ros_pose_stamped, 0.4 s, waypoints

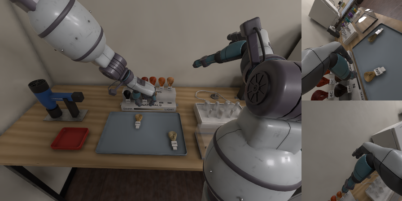R 673 22 401, 62 68 -39, 79 -52 33, 119, tips 21 -14 152, 30 130 154, 6 130 155. L 690 276 96, 22 11 -97, -45 89 -1, 19, tips 22 -30 154, 23 -85 155, 9 -54 93. Camera 227 33 539, 70 32 -63, 42 -91 0
right_pose: {position: {x: 0.6727, y: 0.0222, z: 0.4007}, orientation: {x: -0.688, y: -0.470, z: -0.537, w: 0.129}}
right_gripper: {position: 0.1190}
right_thumb: {thumb_x: 0.0213, thumb_y: -0.0136, thumb_z: 0.1519}
right_index: {index_x: 0.0299, index_y: 0.1296, index_z: 0.1536}
right_middle: {middle_x: 0.0057, middle_y: 0.1303, middle_z: 0.1545}
left_pose: {position: {x: 0.6896, y: 0.2761, z: 0.0955}, orientation: {x: -0.232, y: 0.965, z: 0.027, w: 0.122}}
left_gripper: {position: 0.0190}
left_thumb: {thumb_x: 0.0218, thumb_y: -0.0304, thumb_z: 0.1538}
left_index: {index_x: 0.0228, index_y: -0.0852, index_z: 0.1549}
left_middle: {middle_x: 0.0090, middle_y: -0.0542, middle_z: 0.0931}

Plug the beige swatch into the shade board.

right_pose: {position: {x: 0.6725, y: 0.0247, z: 0.4010}, orientation: {x: -0.688, y: -0.471, z: -0.536, w: 0.129}}
right_thumb: {thumb_x: 0.0212, thumb_y: -0.0135, thumb_z: 0.1519}
left_pose: {position: {x: 0.6360, y: 0.3012, z: 0.0790}, orientation: {x: -0.209, y: 0.971, z: -0.018, w: -0.116}}
left_thumb: {thumb_x: 0.0218, thumb_y: -0.0304, thumb_z: 0.1539}
left_index: {index_x: 0.0227, index_y: -0.0851, index_z: 0.1549}
left_middle: {middle_x: 0.0089, middle_y: -0.0536, middle_z: 0.0927}
